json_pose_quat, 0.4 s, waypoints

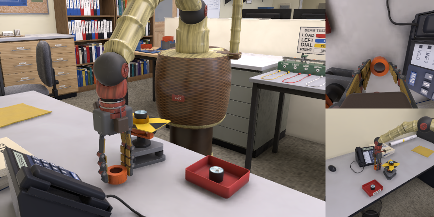R 810 66 37, -1 0 -100, 91 -41 -1, 56. Camera 1400 479 441, -86 -40 -30, -42 91 0
{"arm": {"position": [0.810, 0.066, 0.037], "rotation": [0.001, -0.840, -0.543, 0.004], "gripper": 0.056}}

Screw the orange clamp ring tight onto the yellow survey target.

{"arm": {"position": [0.781, 0.065, 0.165], "rotation": [0.002, -0.804, -0.595, 0.003], "gripper": 0.046}}
